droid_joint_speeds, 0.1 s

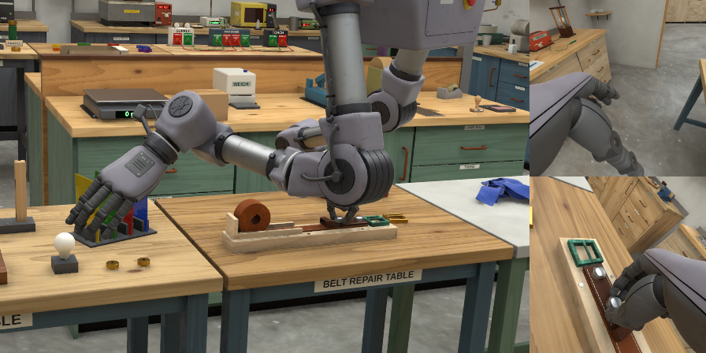R joints 15 10 55 2 -106 167, 333 -406 58, 0 0 -100, -99 -13 0, 17, tips 15 30 125, 22 62 126, 5 62 126, -11 40 65, -27 38 58. L joints -23 6 119 -38 -80 115, 328 412 247, 48 9 -87, 17 -98 0, 96, tips 15 12 123, 26 -105 124, 5 -106 125, -16 -106 122, -40 -102 103. Torso joints 723. Base. Camera -661 1327 682, 56 -79 -26, -80 -59 6

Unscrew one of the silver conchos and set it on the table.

[-0.21, -0.18, 0.24, -0.74, 0.17, -0.92, 0.98, 0.001, -0.015, 0.003, 0.000, 0.000, 0.000, 0.000, 0.000, 0.000, 0.000, 0.000, -0.016, 0.000, 0.000, 0.000, 0.00, 0.00, 0.00, 0.00, 0.00, 0.00, 0.00, 0.000, 0.000, 0.000, 0.000, 0.000, 0.000, 0.000, 0.000, 0.000, 0.000, 0.000, 0.000, 0.000, 0.000, 0.000, 0.000, 0.000, 0.000, 0.00]
